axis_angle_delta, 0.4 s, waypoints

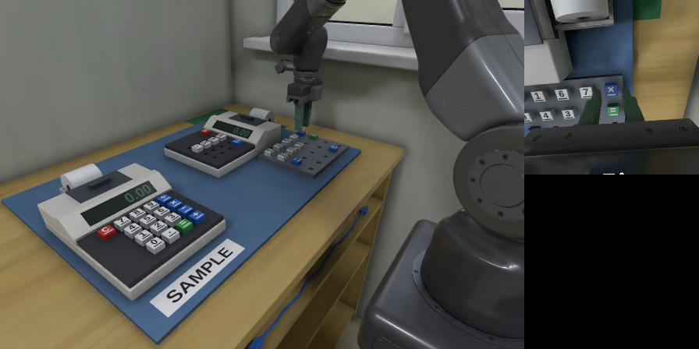R 547 -322 55, 0 0 -100, 4 -100 0, 30. Base. Camera 113 409 377, 54 -68 -50, -78 -62 1

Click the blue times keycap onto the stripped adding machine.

position: 0.0 0.0 -1.7
base: 0.0 0.0 0.0
